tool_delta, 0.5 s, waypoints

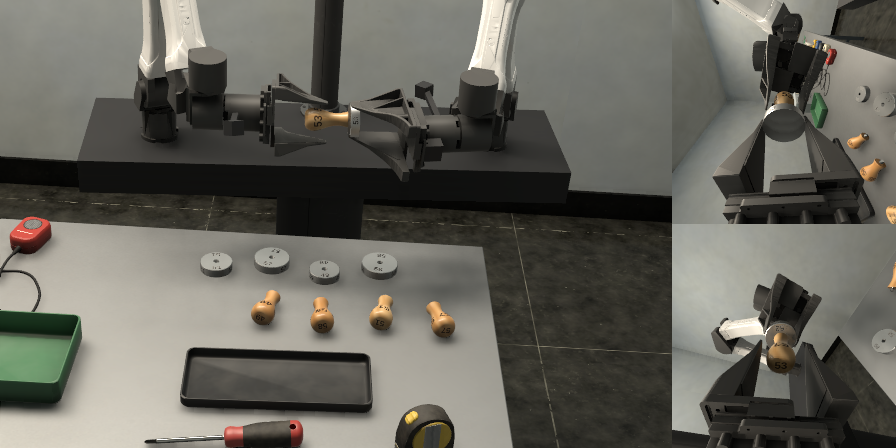R 17 789 1504, 100 0 3, 0 97 -24, 58. L 74 787 1516, -99 0 -17, -2 99 13, 52. Camera 1035, 3 54 84, 100 -5 0

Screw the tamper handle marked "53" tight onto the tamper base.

R502496499501501485501 L498499499501500490495
